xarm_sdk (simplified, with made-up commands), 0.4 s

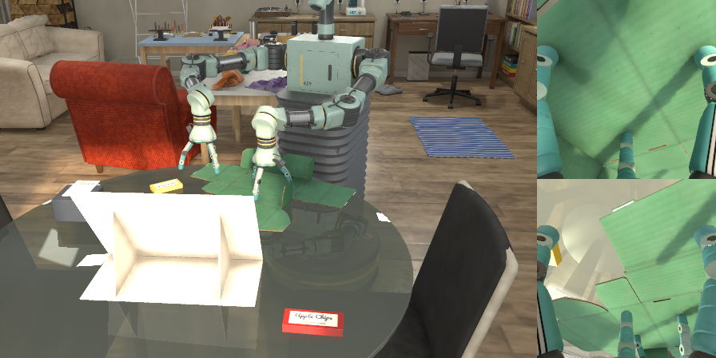R 585 -244 50, 10 4 -99, -57 82 -3, 142, tips 0 -82 146, 71 41 146, -71 41 147. L 592 9 14, 0 0 -100, 100 -4 0, 142, tips 0 82 146, 72 -41 146, -71 -41 147. Base. Camera 2006 712 762, -82 -40 -41, -44 90 -2
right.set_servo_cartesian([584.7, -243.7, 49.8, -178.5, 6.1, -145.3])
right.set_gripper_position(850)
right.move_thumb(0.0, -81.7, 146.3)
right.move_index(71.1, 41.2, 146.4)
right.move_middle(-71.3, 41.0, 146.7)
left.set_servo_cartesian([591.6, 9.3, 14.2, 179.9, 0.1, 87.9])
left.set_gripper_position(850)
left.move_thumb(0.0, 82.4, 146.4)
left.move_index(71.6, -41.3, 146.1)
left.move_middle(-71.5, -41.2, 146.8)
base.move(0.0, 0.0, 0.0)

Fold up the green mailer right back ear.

right.set_servo_cartesian([679.1, -243.4, 54.6, -178.0, 15.5, -161.7])
right.move_thumb(0.0, -81.8, 146.3)
right.move_index(70.9, 41.3, 146.5)
right.move_middle(-71.3, 40.9, 146.9)
left.set_servo_cartesian([591.0, 10.5, -0.9, 180.1, -0.3, 88.2])
left.set_gripper_position(802)
left.move_thumb(0.0, 75.5, 148.7)
left.move_index(60.6, -31.2, 150.5)
left.move_middle(-63.5, -30.2, 149.8)
base.move(0.1, 0.0, 0.0)
